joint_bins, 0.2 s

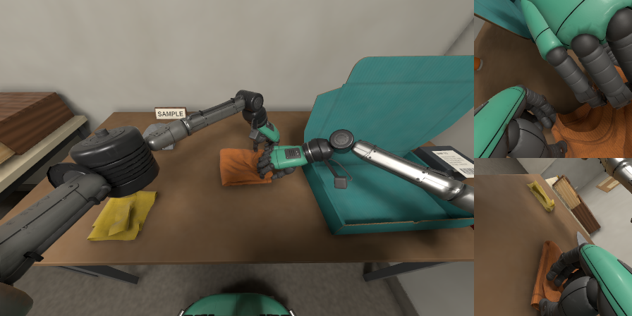R joints 61 59 -63 105 113 -50 -71, 485 -106 40, 19 29 -94, -5 96 28, 27, tips 15 26 124, 21 68 125, 4 68 125, -13 68 122, -27 70 109. L joints 88 0 -80 50 83 -64 -46, 612 -97 38, 20 20 -96, -4 98 20, 27, tips 15 -26 124, 21 -68 125, 4 -67 125, -13 -68 122, -27 -70 109. Torso joints 202. Base. Head 0 35. Camera 164 0 451, 70 0 -71, 0 -100 0

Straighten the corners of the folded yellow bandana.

133 130 125 131 119 126 138 70 128 128 128 128 128 128 128 128 128 128 128 128 128 128 128 125 129 131 130 130 132 125 70 128 128 128 128 128 128 128 128 128 128 128 128 128 128 128 128 128 128 128 128 128
